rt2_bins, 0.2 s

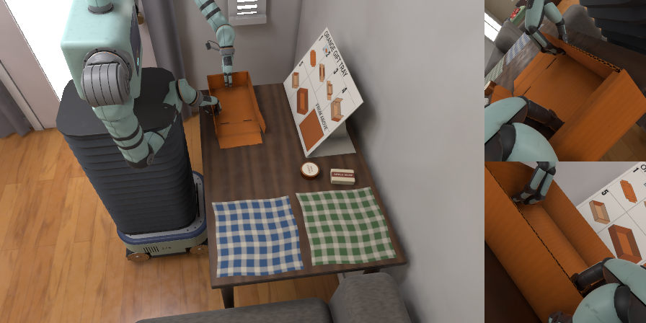R 296 57 25, 10 2 -99, 97 22 10, 0, tips 14 36 102, 20 46 104, 3 43 104. L 372 244 21, 0 1 -100, -4 100 1, 22, tips 13 -23 104, 18 -57 105, 3 -58 105. Base. Camera 290 -987 1063, 7 60 -79, 99 -13 -1

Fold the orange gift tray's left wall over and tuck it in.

0 128 128 128 128 128 128 255 128 128 128 128 129 128 128 129 129 128 130 128 129 128 128 242 130 115 121 128 138 124 129 133 126 128 128 128
